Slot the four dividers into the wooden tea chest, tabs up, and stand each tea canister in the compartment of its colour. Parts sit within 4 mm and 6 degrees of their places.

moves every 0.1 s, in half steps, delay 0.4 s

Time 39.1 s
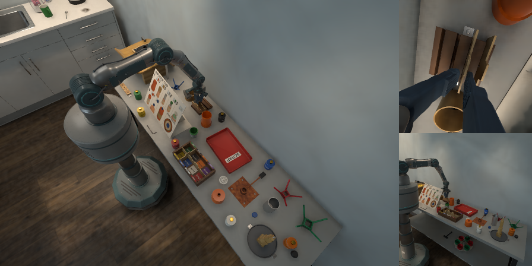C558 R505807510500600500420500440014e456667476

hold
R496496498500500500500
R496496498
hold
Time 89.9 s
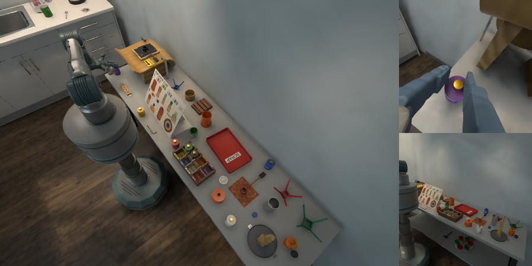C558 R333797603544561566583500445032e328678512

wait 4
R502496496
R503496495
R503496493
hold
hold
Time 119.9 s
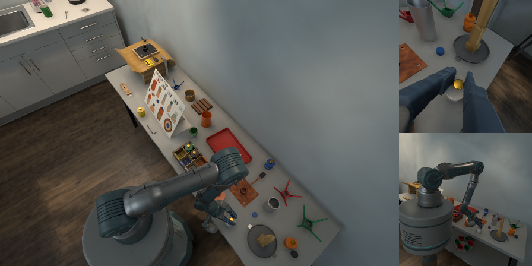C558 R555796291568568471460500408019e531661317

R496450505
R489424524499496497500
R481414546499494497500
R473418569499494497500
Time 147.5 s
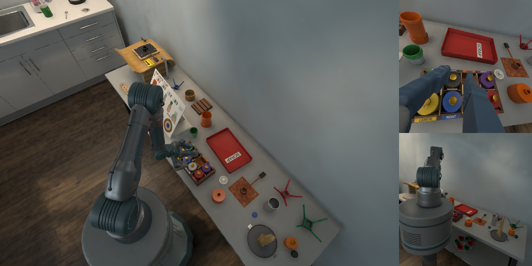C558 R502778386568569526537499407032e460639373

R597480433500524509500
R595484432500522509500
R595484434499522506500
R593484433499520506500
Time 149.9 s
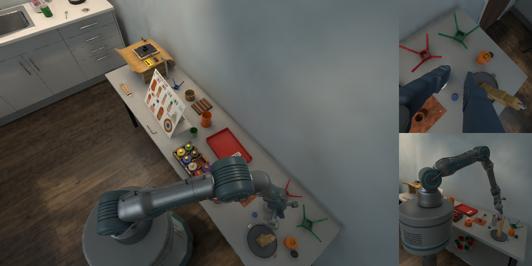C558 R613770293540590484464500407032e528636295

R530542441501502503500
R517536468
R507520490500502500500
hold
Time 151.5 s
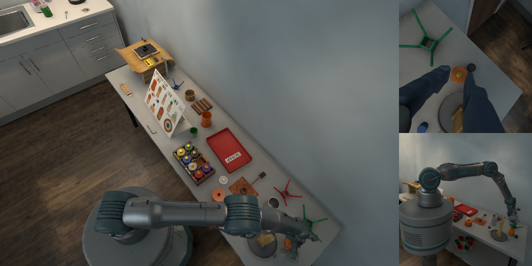C558 R629784265535592484460500408032e536659278

R514550493
R511542496
R507528499
R501512498
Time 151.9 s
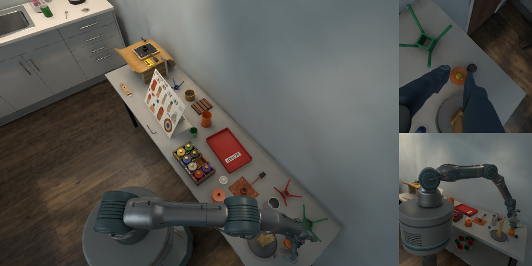C558 R631790265535592484460500408032e537663278

hold
hold
R497496501501500498467
hold
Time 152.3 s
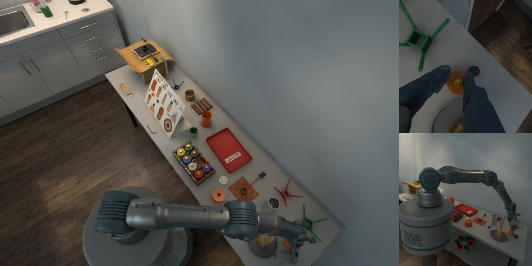C558 R633798264535592484460500408032e538675277

hold
hold
hold
hold
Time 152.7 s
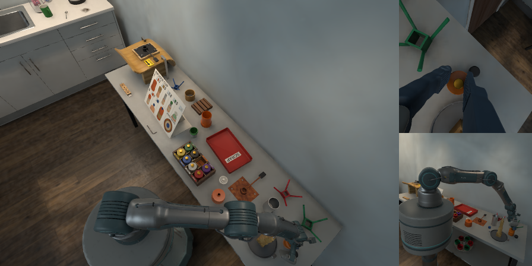C558 R633798264536592485460500408023e538675277

hold
hold
R497494501
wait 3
R496472500
R492444503498498499500
R483414517
R470404532
R458404549500500500500
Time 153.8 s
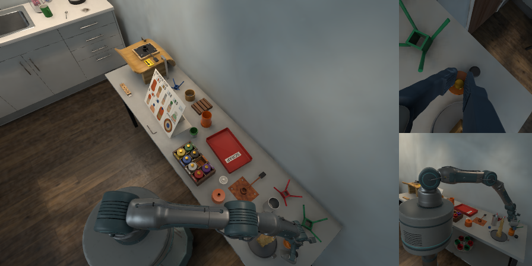C558 R633798264536592485460500408019e538675277

R446414559498500499500
R440426567
R435434574501500498500
R430442575501498498500
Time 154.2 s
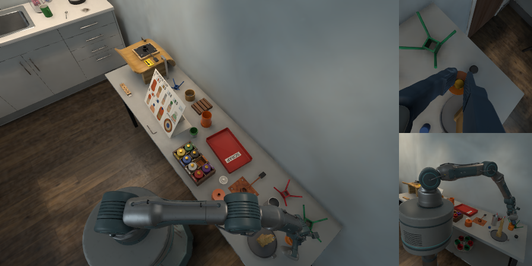C558 R630781269537592484461500408019e536659280

R426448578
R425454582500496500500
R422460583500496500500
R420468582500494500500
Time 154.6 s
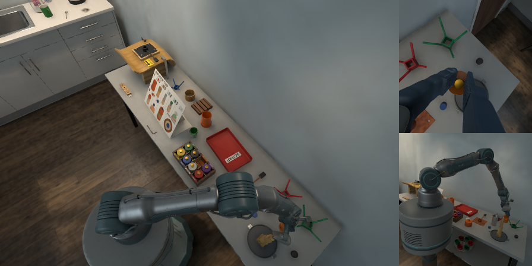C558 R618767283539591484461500408019e530639288

R418474581499494502500
R417478583499492502500
R416482582500492500500
R414488581500490500500
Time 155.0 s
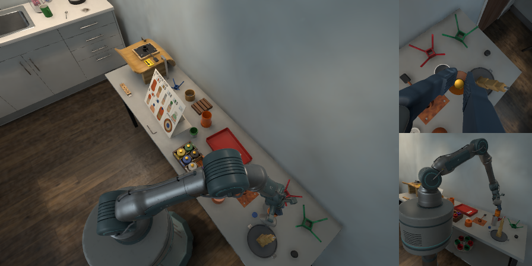C558 R603757300540590485464500407019e521625297

R414494581500490500500
R414498581500488500500
R412502580500488500500
R410504580501486503500
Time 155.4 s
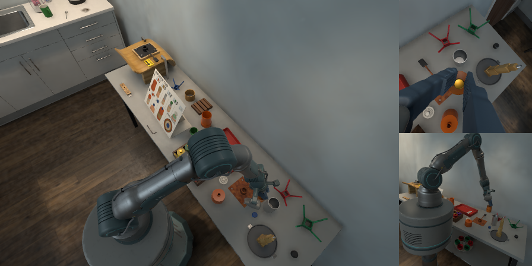C558 R587753317541590486469500405019e512616307

R411508578501486503500
R412510576501484503500
R410514575502482501500
R408516574501482503500
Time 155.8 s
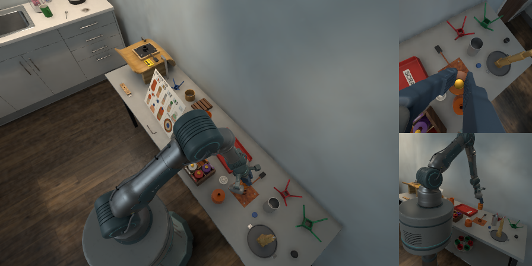C558 R569753334542590489477499403019e503611318

R408518574501480503500
R411520573501478503500
R409524573501476503500
R410526571501474503500
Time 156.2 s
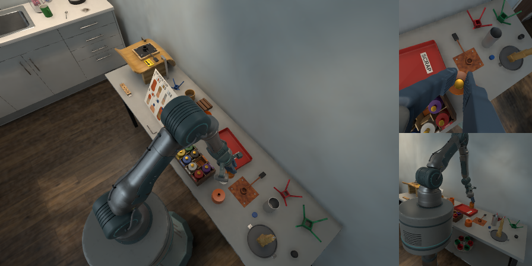C558 R551756351542590495489499401019e495610328

R412530572501472503500
R416538567500472504500
R424544560500472504500
R446544541501478503500
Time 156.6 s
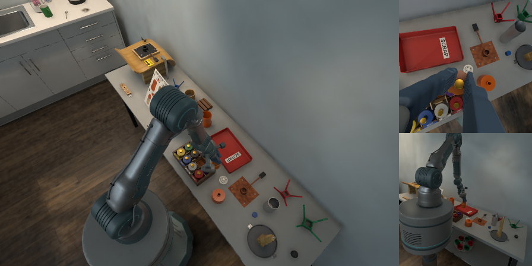C558 R533761366541591501505499400019e487612339

R470538521499486502500
R490522507
hold
R500498496502500501500
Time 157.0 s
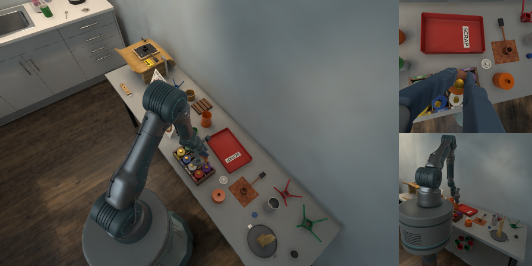C558 R517770380539592509525499403019e479617351

hold
R499498497
hold
hold
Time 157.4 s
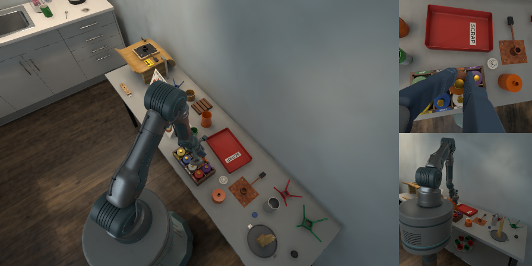C558 R515774382538592510529499404019e479622355

R500498496
R500500496
hold
hold
hold
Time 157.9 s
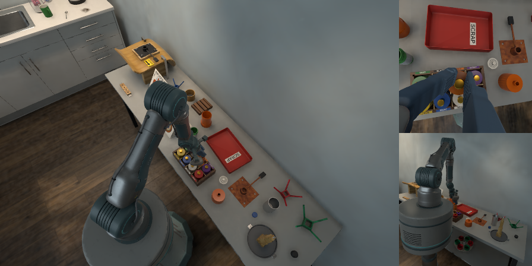C558 R515774382537592510528499404019e479622355

R500516496
R498538495
R499558497
R498566499
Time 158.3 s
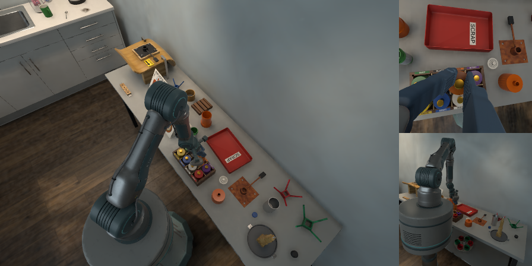C558 R515774382537592510528499404019e479622355

R499566497
R497558497
R499542497
R499528497
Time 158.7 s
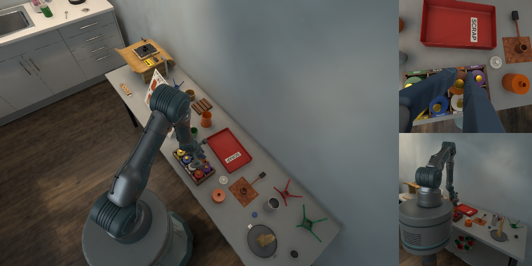C558 R515783381537592510528499404019e481629359

R499512497
hold
hold
R499502497500500500510
